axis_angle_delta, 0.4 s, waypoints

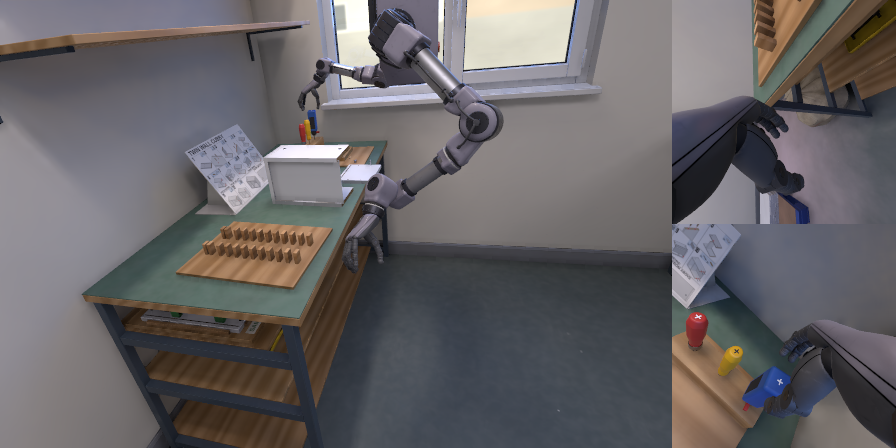R 545 -580 1056, 2 0 -100, 99 15 2, 65, tips 15 7 124, 24 87 125, 5 86 125, -14 87 121, -36 87 110. L 108 501 816, -31 46 -83, -88 -48 6, 65, tips 15 -6 124, 24 -87 125, 5 -87 125, -14 -86 122, -36 -87 109. Base. Camera -54 1356 1417, 24 -85 -47, -97 -21 -11

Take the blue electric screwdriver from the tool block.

right position: 0.2 0.0 -7.6; rotation: -0.04 0.66 0.75 0.3; gripper: 6.4; thumb: 0.0 0.0 0.0; index: 0.0 0.0 0.0; middle: 0.0 0.0 0.0; ring: 0.0 0.0 0.0; little: 0.0 0.0 0.0
left position: 0.0 0.1 0.0; rotation: 0.95 -0.32 -0.01 0.1; gripper: 6.5; thumb: 0.0 0.0 0.0; index: 0.0 0.0 0.0; middle: 0.0 0.0 0.0; ring: 0.0 0.0 0.0; little: -0.1 0.0 -0.1
base: 0.0 0.0 0.0
